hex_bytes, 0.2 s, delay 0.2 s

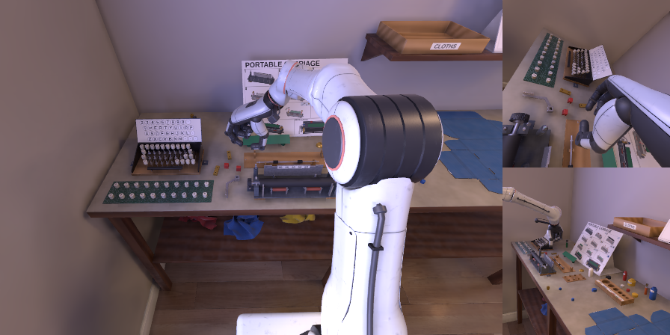R -15 543 643, 1 100 0, -92 1 39, 14, tips 24 40 154, 25 90 156, 8 62 105, -14 58 93, -30 56 84. Base. Camera 628, 0 71 71, 100 0 0

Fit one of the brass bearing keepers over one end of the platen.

7A28D38007F98086ABE79800800800800800800800800800800800800800800800800800800
